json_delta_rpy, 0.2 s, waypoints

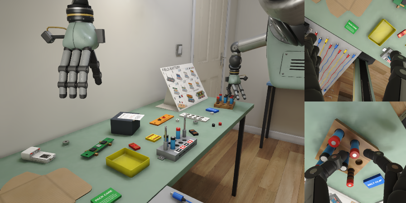R 308 -674 75, 0 -1 -100, -64 76 -1, 29, tips 0 -24 145, 23 102 129, 0 22 146, -23 102 129. L 521 398 325, 0 0 -100, 35 -94 0, 126, tips 0 76 145, 23 -74 147, 0 -74 147, -23 -74 147. Base. Camera 129 783 428, 46 -85 -27, -88 -47 -1

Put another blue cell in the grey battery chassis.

{"right": {"position": {"x": 0.0, "y": -0.1, "z": 0.0}, "grip": 0.16, "thumb": {"thumb_x": 0.0, "thumb_y": 3.5, "thumb_z": 0.0}, "index": {"index_x": 0.0, "index_y": -0.7, "index_z": 0.1}, "middle": {"middle_x": 0.0, "middle_y": -5.0, "middle_z": 0.0}, "ring": {"ring_x": 0.0, "ring_y": -0.7, "ring_z": 0.1}}, "left": {"position": {"x": -0.1, "y": 0.0, "z": 0.1}}}
